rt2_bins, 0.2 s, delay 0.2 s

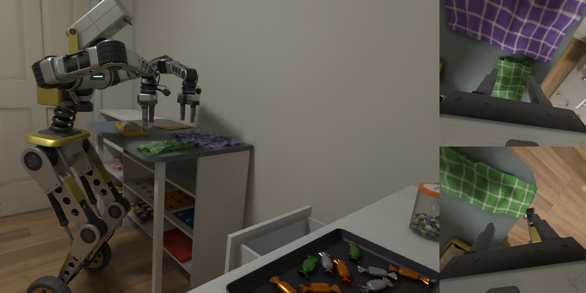R 343 -3 929, 0 0 -100, 7 -100 0, 80. L 471 178 929, 0 1 -100, 81 -58 -1, 60. Base. Camera 817 -1236 1142, -12 97 -23, 99 14 7

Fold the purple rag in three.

0 128 128 128 128 128 128 70 128 128 128 128 128 128 115 128 128 138
